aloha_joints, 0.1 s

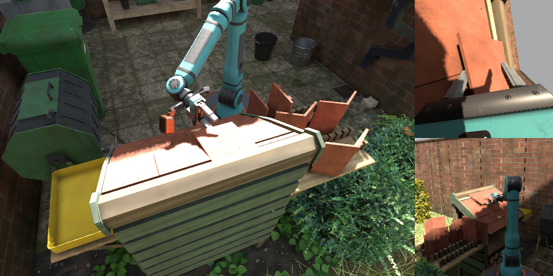R joints 2 -4 121 87 70 -21, 644 194 981, 30 93 -20, 13 16 98, 73. Base. Camera 1204 502 1630, -57 -34 -75, -51 86 0
[0.027, -0.067, 2.110, 1.519, 1.230, -0.365, 0.66, 0.000, 0.000, 0.000]

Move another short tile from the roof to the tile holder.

[0.008, -0.096, 2.184, 1.736, 1.168, -0.527, 0.58, 0.000, 0.000, 0.000]
